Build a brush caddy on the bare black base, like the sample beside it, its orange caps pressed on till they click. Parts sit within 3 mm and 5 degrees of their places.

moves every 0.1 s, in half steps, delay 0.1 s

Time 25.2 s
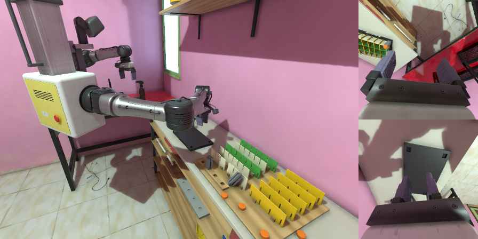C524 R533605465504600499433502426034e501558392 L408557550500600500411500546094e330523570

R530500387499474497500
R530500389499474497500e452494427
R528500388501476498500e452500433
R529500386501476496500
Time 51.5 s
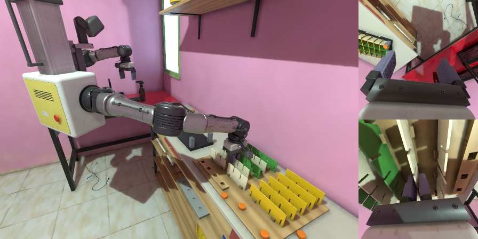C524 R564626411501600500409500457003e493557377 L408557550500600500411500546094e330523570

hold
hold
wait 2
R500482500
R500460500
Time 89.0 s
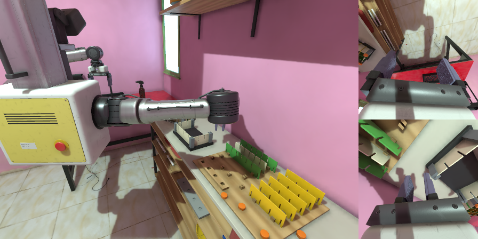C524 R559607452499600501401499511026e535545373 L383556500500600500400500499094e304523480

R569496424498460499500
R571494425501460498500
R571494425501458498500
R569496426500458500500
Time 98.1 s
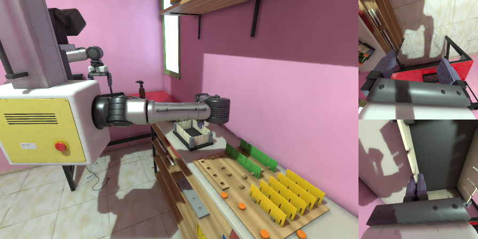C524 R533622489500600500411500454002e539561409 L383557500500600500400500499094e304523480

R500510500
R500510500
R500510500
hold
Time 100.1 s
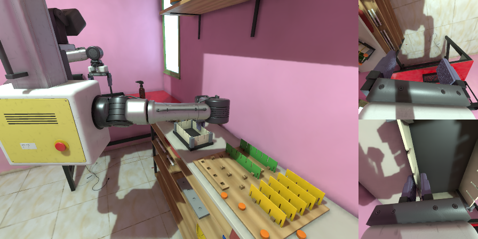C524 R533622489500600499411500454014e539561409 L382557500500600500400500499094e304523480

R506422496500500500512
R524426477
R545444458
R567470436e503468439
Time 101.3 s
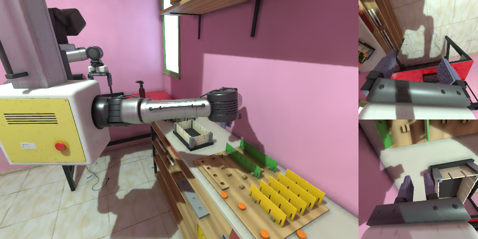C524 R568606456500600500410500455026e537545381 L383557500500600500400500499094e304523480

R581500423500502500500
R583500423
R583500423501502498500e498506484
R577506427
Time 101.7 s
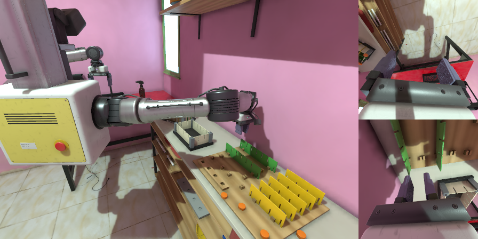C524 R585606440499600500410499456026e536545376 L383557500500600500400500499094e304523480

R570514433
R549534453
R527550476
R507546492
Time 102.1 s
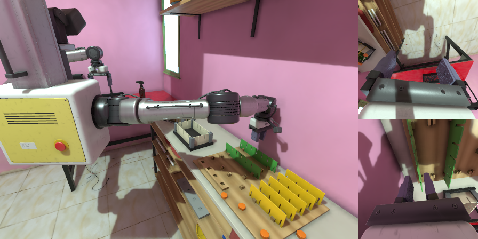C524 R597609428500600500410500457026e536546376 L383557500500600500400500499094e304523480

R500530500
R500514500
hold
hold
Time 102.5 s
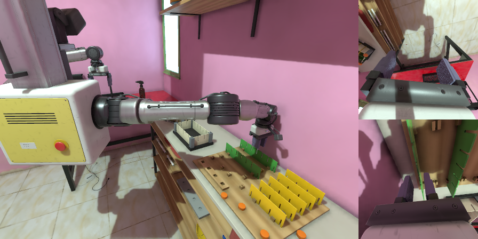C524 R598616428500600500410500457026e537548378 L382557500500600500400500499094e304523480

hold
R498514499500502500500
R496528499
R496540499500502500500
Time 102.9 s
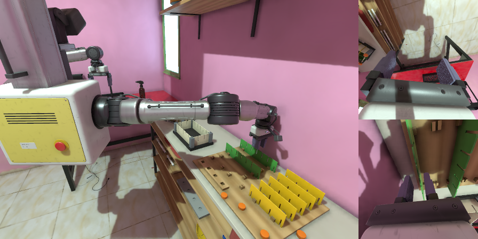C524 R598619427500600500410500457026e537549378 L383557500500600500400500499094e304523480

R498542499
R499536502
R502524501
R500512500
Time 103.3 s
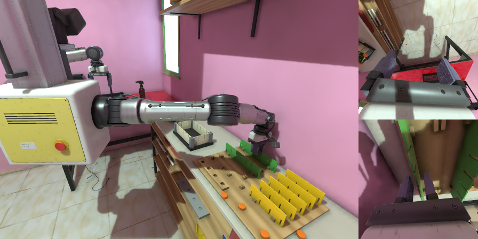C524 R598626427500600500409500458026e538551380 L382556500500600500400500499094e304523480

R500504500
hold
R500500500500500500474
hold
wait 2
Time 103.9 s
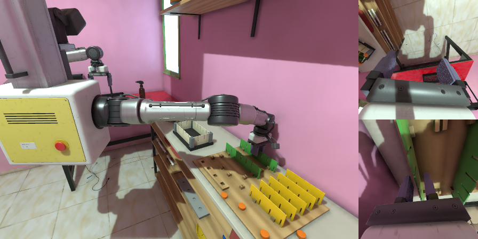C524 R598626427500600500409500458026e538551380 L383557500500600500400500499094e304523480

hold
hold
hold
hold
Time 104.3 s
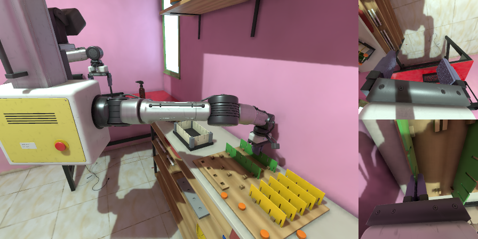C524 R598626427500600500409500458003e538551380 L383557500500600500400500499094e304523480

hold
hold
R500482500
R500462500
R501436498
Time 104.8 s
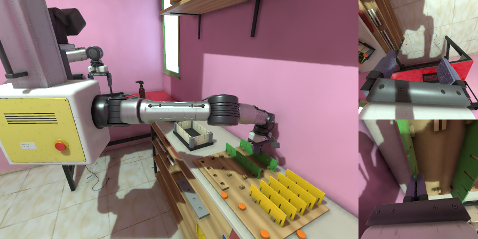C524 R598623427500600500409500458002e537550379 L382557500500600500400500499094e304523480

R503418499
R500406500
R493404506
R471420523
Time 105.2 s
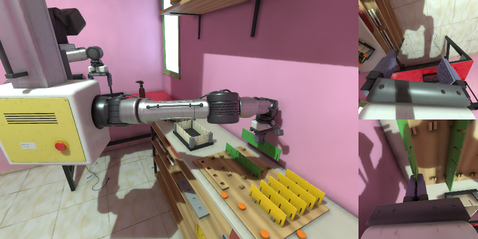C524 R597605428500600500409501458002e536545375 L383557500500600500400500499094e304523480

R449444542
R425474558
R415492567499498502500
R409500571
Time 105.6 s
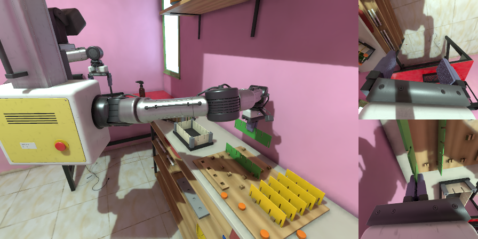C524 R584597438501600500409501457002e535541373 L382557500500600500400500499094e304523480

R408500573e503504510
R411500572e506510517
R411502572e508510527
R409502571500498500500e510510534
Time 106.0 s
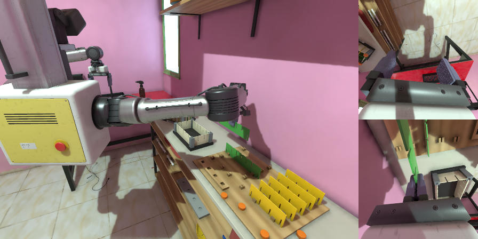C524 R568597451500600500410500457002e535542376 L383557500500600500400500499094e304523480

R409500571e511516537
R409500571
R411500570501498503500
R411500570
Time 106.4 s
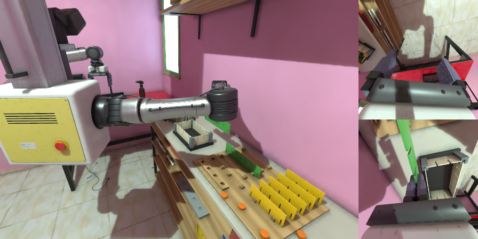C524 R549597465501600500410501456002e538545383 L383556500500600500400500499094e304523480

R411500570
R413502571
R417508566500498500500
R437526548
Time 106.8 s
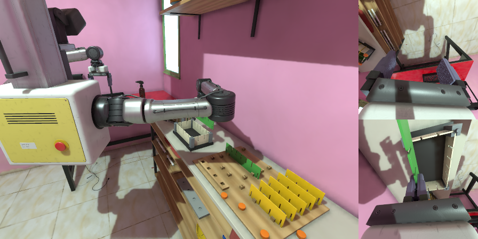C524 R531598479500600500410500456002e540551396 L383557500500600500400500499094e304523480

R460542529
R485542511
R497530503
R503514499
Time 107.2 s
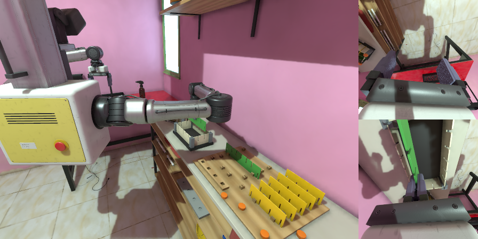C524 R524605485500600500411500455002e540556405 L383557500500600500400500499094e304523480

hold
R500500500
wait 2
R501502498
R499506497498500499500
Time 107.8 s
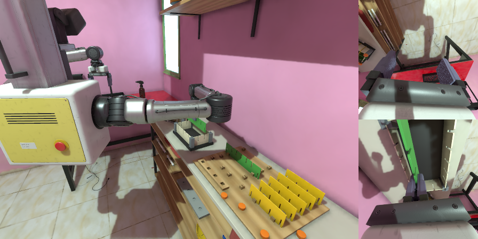C524 R524606485500600500411500455002e540556405 L383557500500600500400500499094e304523480

R499510497
R500510500
R500510500
R500512500
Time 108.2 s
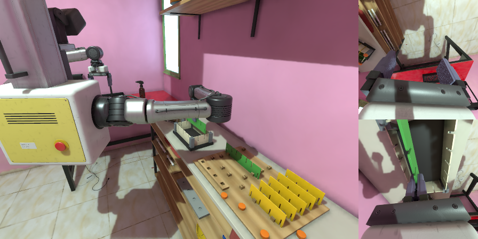C524 R524608485500600499411500455002e540557405 L382557500500600500400500499094e304523480

R500512500
R500512500
R500510500
R500512500
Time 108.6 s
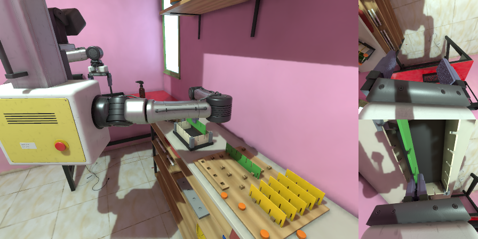C524 R524611485500600499411500455002e540557405 L383557500500600500400500499094e304523480

R500512500
R500512500
R500510500
R500510500
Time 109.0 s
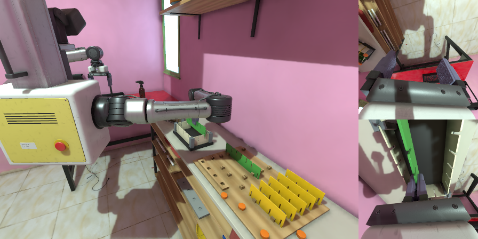C524 R524613485500600499411500455002e540557405 L383557500500600500400500499094e304523480

R500512500
R500512500
R500512500
R500510500
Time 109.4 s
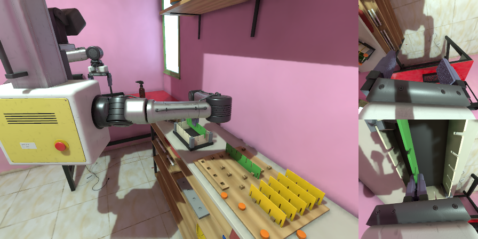C524 R524616484500600499411500455002e540558406 L383557500500600500400500499094e304523480

R500512500
R500512500
R500512500
R500510500
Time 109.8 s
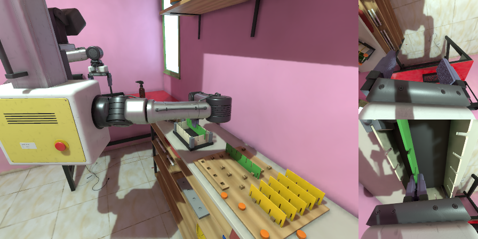C524 R524618484500600499411500455002e540558406 L383557500500600500400500499094e304523480

R500512500
R500512500
R500512500
R500510500
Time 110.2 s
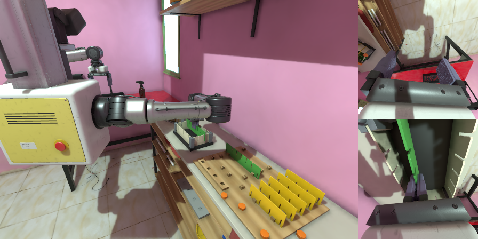C524 R524620484500600499411500455002e540558406 L383557500500600500400500499094e304523480

R500510500
R500510500
R500512500
R500512500
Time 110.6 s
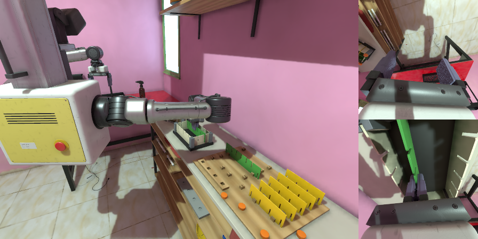C524 R524623484500600499411500455002e539559407 L383557500500600500400500499094e304523480

R500512500
R500510500
R500506500
hold
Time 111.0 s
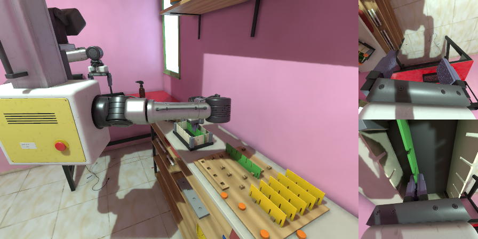C524 R524625485500600500411500455002e539559407 L383556500500600500400500499094e304523480

hold
R501502498500500500512
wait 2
R500502500
hold
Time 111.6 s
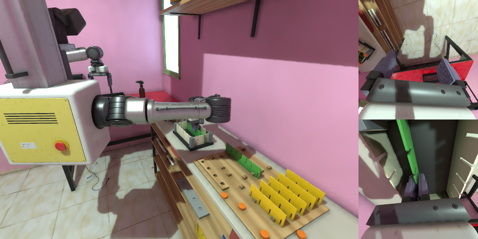C524 R524625484500600499411500455014e539559407 L383557500500600500400500499094e304523480

hold
hold
hold
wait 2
R500496500
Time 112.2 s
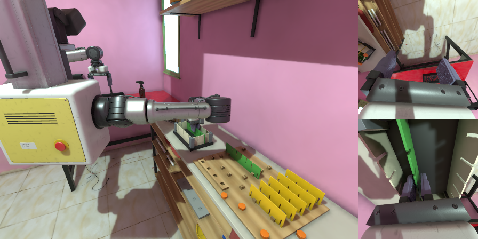C524 R524625484500600500411500455014e539559407 L383557500500600500400500499094e304523480

R500480500
R500460500
R500434500
R505418493500500500512
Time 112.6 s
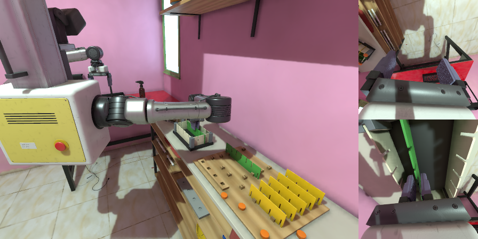C524 R524617484500600500411500455014e540558406 L382557500500600500400500499094e304523480

R523426468
R545448441e500460431
R562474417498502499500e495454416
R570492407e489452409
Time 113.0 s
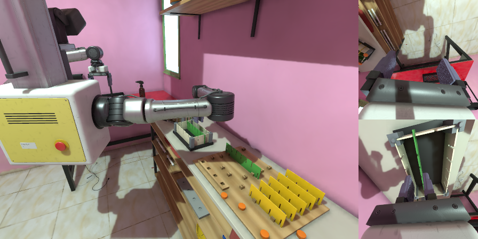C524 R532606474500600500411500455026e539550394 L383557500500600500400500499094e304523480

R570500405500502500500e483448409
R571500404e479454414
R571500404
R573500404
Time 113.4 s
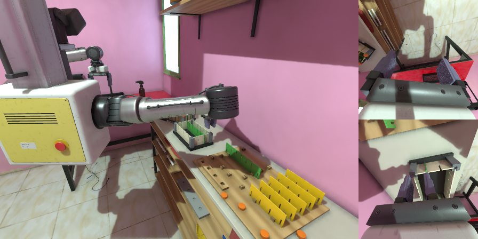C524 R546606455500600500410500456026e535541376 L383556500500600500400500499094e304523480

R572500406500502500500
R570500405
R570500405
R570500405500502500500e477496450
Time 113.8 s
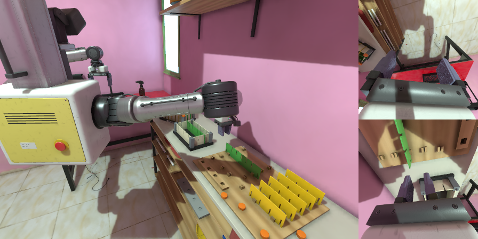C524 R559606438500600500410500457026e531536366 L383557500500600500400500499094e304523480

R570502407
R565510414
R547530437
R527550466
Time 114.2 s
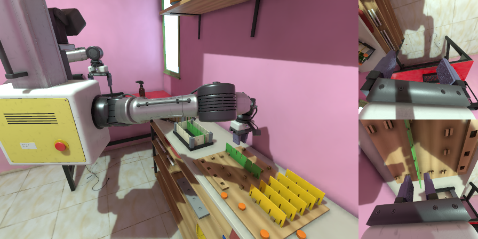C524 R574608418500600500409500458026e527536356 L383557500500600500400500499094e304523480

R509550489
R501534498
R500516500
hold
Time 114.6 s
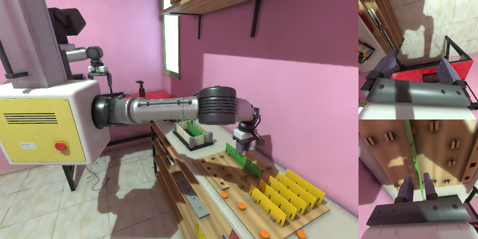C524 R575616417500600500410500457026e528539357 L382556500500600500400500499094e304523480

hold
hold
R500514500
R500528500501500498500
R499540502
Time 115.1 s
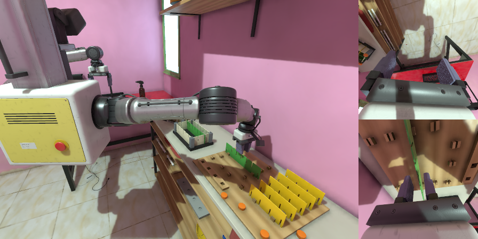C524 R575618416500600500409500458026e528539358 L383557500500600500400500499094e304523480

R499542502
R499536502
R500524500
R500512500
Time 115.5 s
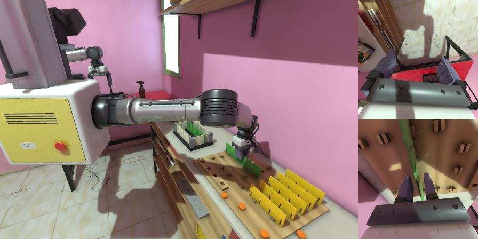C524 R575625417501600500409501457026e530541360 L382557500500600500400500499094e304523480

hold
hold
R502500501502500501474
hold
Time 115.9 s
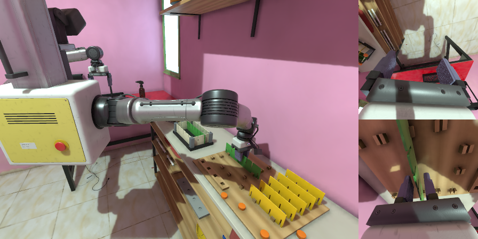C524 R575626417501600501409501457026e530542360 L383557500500600500400500499094e304523480

hold
hold
hold
hold
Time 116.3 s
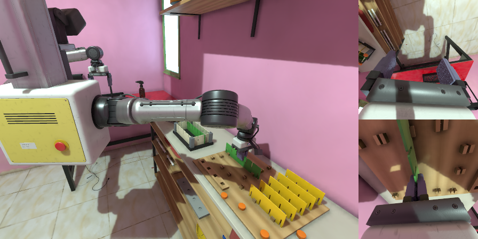C524 R575626417500600501409501458003e530542360 L383557500500600500400500499094e304523480

hold
hold
R500480500
R500458500
R500432500
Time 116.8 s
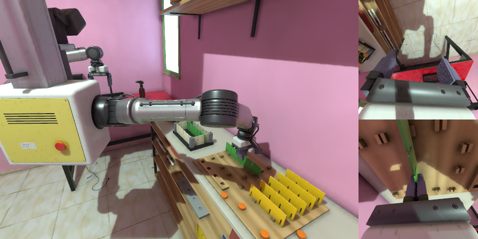C524 R575622417501600501409501458002e529540359 L382556500500600500400500499094e304523480

R500414500
R497400501e482472480
R493400506e483476482
R470424531
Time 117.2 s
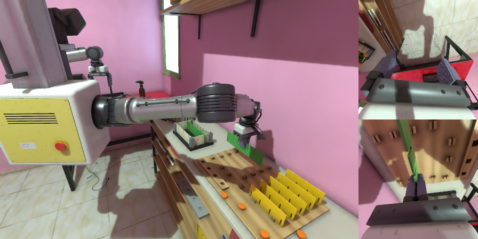C524 R575606417501600501409501457002e526536356 L383557500500600500400500499094e304523480

R444450557
R425478578
R421494584499498502500
R417502587
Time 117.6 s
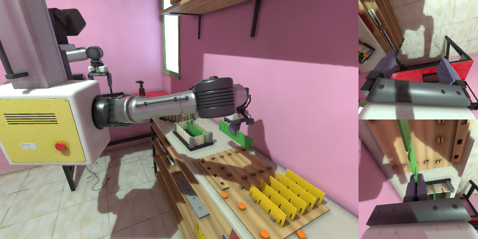C524 R561597431501600501410501457002e527532359 L382556500500600500400500499094e304523480

R418500586
R417500587500498500500
R417500587
R417500587e530530564
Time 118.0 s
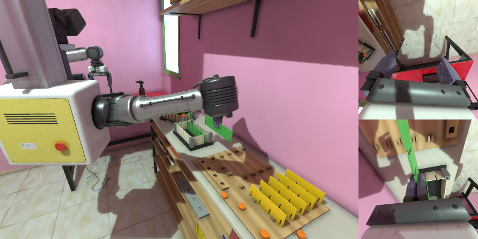C524 R544597449501600500410501456002e532534370 L383557500500600500400500499094e304523480

R418500586e530538570
R417500587e529544578
R418502586500498500500
R421502584
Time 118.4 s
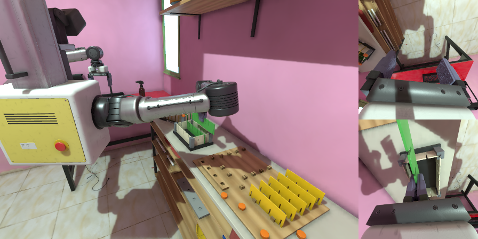C524 R527597466501600500410501456002e537543386 L383557500500600500400500499094e304523480

R425508580
R443526561
R463544539
R482544517
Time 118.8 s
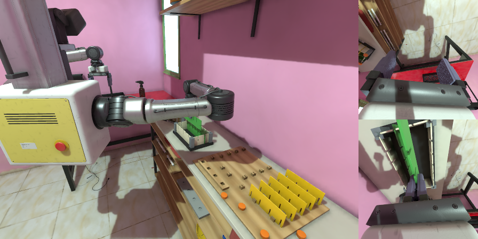C524 R516600479501600500411501455002e540551399 L382556500500600500400500499094e304523480

R494532504500498500500
R500514500
hold
R502500501
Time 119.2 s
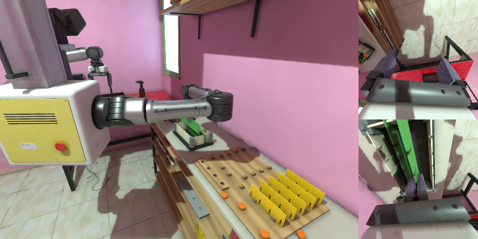C524 R514606480501600500411501455002e540554402 L383557500500600500400500499094e304523480

hold
hold
R501502498501500503500
R501506498
R501510498
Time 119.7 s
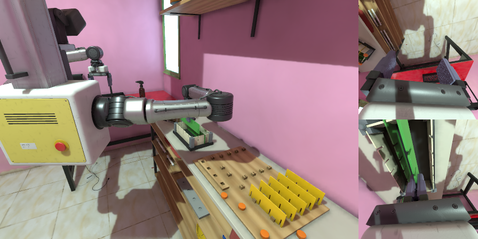C524 R515606480499600501411500455002e540554402 L383557500500600500400500499094e304523480

R500512500
R500512500
R500510500
R500510500
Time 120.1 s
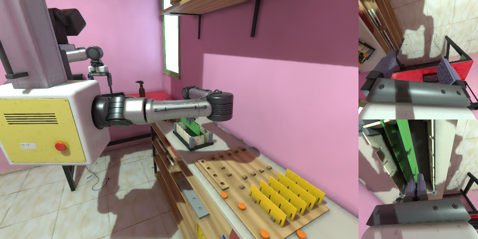C524 R515609480499600500411500455002e540554402 L382557500500600500400500499094e304523480

R500512500
R499512502
R499512502
R500512500
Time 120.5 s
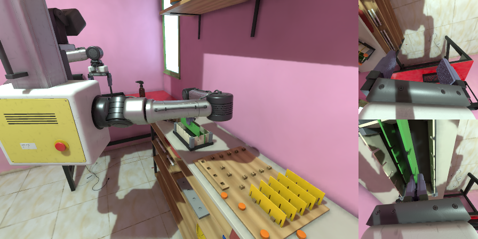C524 R515611480499600501411500455002e540554403 L383557500500600500400500499094e304523480

R501512498
R501510498
R500510500
R500512500
